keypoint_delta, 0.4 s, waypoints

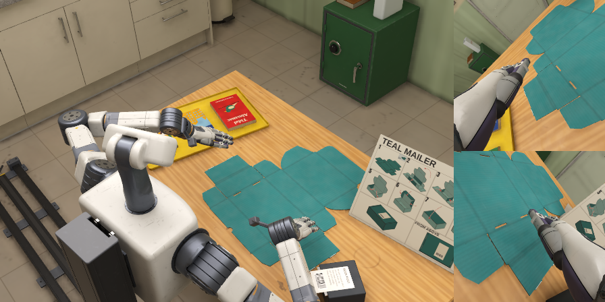R 114 1445 1108, 0 100 0, 46 0 89, 28, tips 56 104 75, 27 141 100, 5 153 102, -17 144 98, -39 121 88. L -155 1343 1433, 0 100 0, -85 0 -52, 28, tips 56 -104 74, 27 -141 100, 5 -153 102, -18 -145 97, -40 -123 85. Base. Camera 1500, -4 68 73, 100 6 0

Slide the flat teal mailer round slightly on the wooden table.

R500526500498499496502499504t501500500i500503496m500500500r500500501l500503497 L527584471495500502506500500t500500500i500497496m500500500r500500500 B500500500
